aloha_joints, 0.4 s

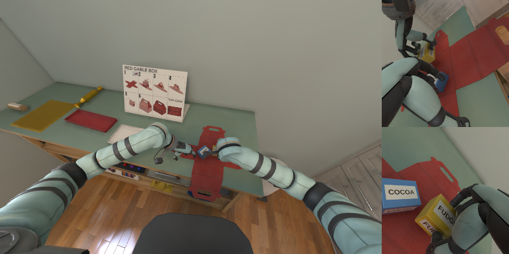R joints 39 33 -52 114 50 -114 109, 448 -101 52, 0 0 -100, 99 -11 0, 27, tips 14 13 91, 14 65 91, 5 39 53. L joints 39 40 -46 112 85 -77 5, 396 56 65, 0 0 -100, -23 97 0, 48, tips 12 2 103, 12 -80 104, 5 -37 62. Torso joints 289. Base. Head 4 44. Camera 117 7 595, 66 6 -75, 8 -100 -1
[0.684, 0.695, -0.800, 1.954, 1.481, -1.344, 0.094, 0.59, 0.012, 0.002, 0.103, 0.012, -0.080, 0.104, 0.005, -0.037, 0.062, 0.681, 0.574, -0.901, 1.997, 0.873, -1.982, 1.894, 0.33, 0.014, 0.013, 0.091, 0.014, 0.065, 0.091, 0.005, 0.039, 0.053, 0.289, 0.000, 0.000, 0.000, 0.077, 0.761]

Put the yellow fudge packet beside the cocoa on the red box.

[0.643, 0.824, -0.768, 1.988, 1.788, -1.412, -0.277, 0.60, 0.012, 0.002, 0.103, 0.012, -0.080, 0.104, 0.005, -0.037, 0.062, 0.657, 0.570, -0.967, 1.916, 0.751, -1.833, 1.862, 0.15, 0.014, 0.019, 0.090, 0.014, 0.060, 0.090, 0.005, 0.039, 0.053, 0.289, 0.000, 0.000, 0.000, 0.077, 0.761]
